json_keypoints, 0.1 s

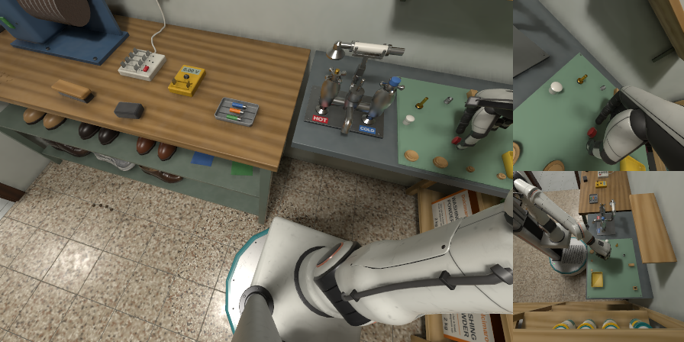R 558 -265 897, -4 -20 -98, 100 -6 -3, 22, tips 21 36 177, 22 97 178, 9 62 106, -14 57 94, -31 55 85. Base. Head 20 63. Camera 0 177 1398, 43 16 -89, 34 -94 0
{"arm": {"points": [563.6, -241.1, 1014.3, 537.1, -263.8, 897.6, 579.5, -266.4, 896.2], "thumb": [20.7, 35.9, 176.8], "index": [21.5, 97.3, 178.2], "middle": [9.2, 61.9, 105.7], "ring": [-14.5, 56.8, 94.2], "little": [-30.7, 55.2, 85.0]}, "base": [0.0, 0.0, 0.000], "head": [0.351, 1.098]}

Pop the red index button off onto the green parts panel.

{"arm": {"points": [563.8, -222.9, 1010.1, 536.8, -261.8, 897.8, 579.1, -264.6, 896.6], "thumb": [20.8, 35.8, 176.8], "index": [21.3, 97.0, 178.1], "middle": [9.2, 62.1, 106.0], "ring": [-14.6, 56.9, 94.3], "little": [-30.3, 55.1, 85.0]}, "base": [-0.1, 0.1, 0.000]}
